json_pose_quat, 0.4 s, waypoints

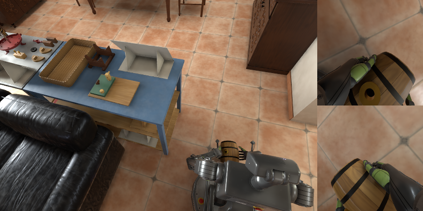R 395 -51 155, 0 87 -50, 31 -48 -82, 24, tips 69 87 87, 31 122 114, 6 130 121, -20 123 116, -44 104 100. L 383 22 134, 28 -83 -49, -15 -54 83, 22, tips 68 -89 86, 31 -122 115, 5 -130 121, -20 -122 116, -44 -103 100. Base. Camera -201 326 1791, 48 23 -85, 27 -96 -10
{"right": {"position": [0.395, -0.051, 0.155], "rotation": [0.493, -0.855, -0.137, -0.080], "gripper": 0.024, "thumb": [0.069, 0.087, 0.087], "index": [0.031, 0.122, 0.114], "middle": [0.006, 0.130, 0.121], "ring": [-0.020, 0.123, 0.116], "little": [-0.044, 0.104, 0.100]}, "left": {"position": [0.383, 0.022, 0.134], "rotation": [0.480, 0.862, 0.004, 0.161], "gripper": 0.022, "thumb": [0.068, -0.089, 0.086], "index": [0.031, -0.122, 0.115], "middle": [0.005, -0.130, 0.121], "ring": [-0.020, -0.122, 0.116], "little": [-0.044, -0.103, 0.100]}, "base": [0.000, 0.000, 0.000]}

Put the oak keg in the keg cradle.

{"right": {"position": [0.393, -0.033, 0.162], "rotation": [0.517, -0.840, -0.143, -0.080], "gripper": 0.008, "index": [0.031, 0.105, 0.122], "middle": [0.007, 0.121, 0.126], "ring": [-0.019, 0.115, 0.120]}, "left": {"position": [0.385, 0.004, 0.142], "rotation": [0.500, 0.851, -0.004, 0.160], "gripper": 0.008, "thumb": [0.063, -0.087, 0.090], "index": [0.031, -0.106, 0.121], "little": [-0.042, -0.096, 0.103]}, "base": [-0.051, 0.008, -0.022]}
